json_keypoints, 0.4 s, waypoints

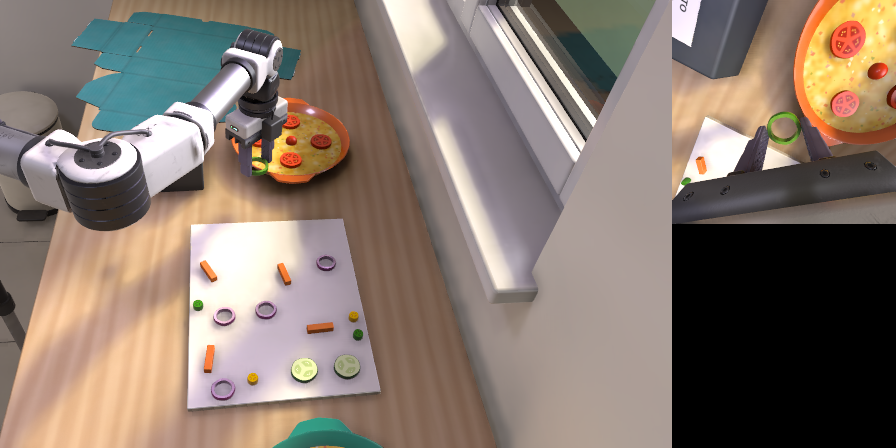R 713 180 80, -1 -1 -100, 59 81 -1, 45. Base. Camera 802 -685 815, 6 70 -71, 100 1 10
{"arm": {"points": [714.2, 181.2, 199.8, 694.1, 153.5, 80.2, 732.7, 206.1, 79.4]}, "base": [0.0, 0.0, 0.000]}

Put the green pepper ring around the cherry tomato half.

{"arm": {"points": [760.2, 298.2, 198.2, 740.7, 270.7, 78.6, 779.1, 323.2, 77.9]}, "base": [0.1, 0.0, 0.000]}
